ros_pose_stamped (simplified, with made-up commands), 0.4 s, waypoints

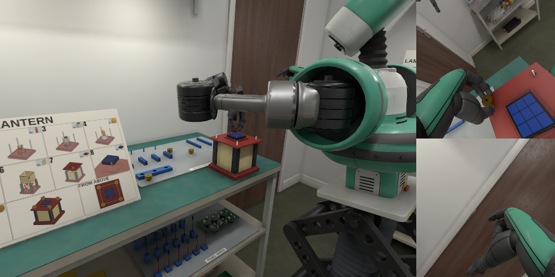R 564 -382 330, 65 0 -76, 76 -1 65, 72, tips 16 -12 123, 15 106 123, 6 44 74, -10 40 66, -21 39 59. L 500 20 157, 0 1 -100, -1 100 1, 18, tips 16 -30 124, 24 -62 126, 6 -63 125, -9 -41 57, -21 -40 52. Base. Camera -177 728 416, 74 -61 -30, -63 -78 4
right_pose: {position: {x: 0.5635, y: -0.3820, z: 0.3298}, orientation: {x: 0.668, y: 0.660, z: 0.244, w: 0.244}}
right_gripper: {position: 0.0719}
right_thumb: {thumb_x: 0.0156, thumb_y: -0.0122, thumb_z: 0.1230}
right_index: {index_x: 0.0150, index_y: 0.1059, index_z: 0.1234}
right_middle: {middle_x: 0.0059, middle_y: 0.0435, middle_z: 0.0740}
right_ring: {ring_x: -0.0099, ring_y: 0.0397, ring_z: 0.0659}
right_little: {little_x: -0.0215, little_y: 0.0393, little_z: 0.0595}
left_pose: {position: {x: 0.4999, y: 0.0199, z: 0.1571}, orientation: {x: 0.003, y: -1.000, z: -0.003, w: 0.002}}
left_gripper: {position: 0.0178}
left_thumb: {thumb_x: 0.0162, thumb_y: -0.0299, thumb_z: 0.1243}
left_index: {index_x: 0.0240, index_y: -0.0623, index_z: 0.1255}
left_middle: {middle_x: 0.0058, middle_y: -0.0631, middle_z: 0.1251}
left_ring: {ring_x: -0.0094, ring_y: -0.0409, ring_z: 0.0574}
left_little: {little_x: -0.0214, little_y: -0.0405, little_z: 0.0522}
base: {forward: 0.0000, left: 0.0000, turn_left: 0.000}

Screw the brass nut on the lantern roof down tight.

right_pose: {position: {x: 0.5638, y: -0.3821, z: 0.3295}, orientation: {x: 0.667, y: 0.660, z: 0.244, w: 0.244}}
right_gripper: {position: 0.0717}
right_thumb: {thumb_x: 0.0156, thumb_y: -0.0124, thumb_z: 0.1231}
right_middle: {middle_x: 0.0059, middle_y: 0.0435, middle_z: 0.0739}
right_little: {little_x: -0.0213, little_y: 0.0394, little_z: 0.0594}
left_pose: {position: {x: 0.5001, y: 0.0186, z: 0.1588}, orientation: {x: -0.439, y: -0.898, z: 0.000, w: 0.001}}
left_gripper: {position: 0.0031}
left_thumb: {thumb_x: 0.0146, thumb_y: -0.0428, thumb_z: 0.1203}
left_index: {index_x: 0.0227, index_y: -0.0547, index_z: 0.1237}
left_middle: {middle_x: 0.0057, middle_y: -0.0571, middle_z: 0.1230}
left_ring: {ring_x: -0.0100, ring_y: -0.0415, ring_z: 0.0568}
left_little: {little_x: -0.0212, little_y: -0.0410, little_z: 0.0517}
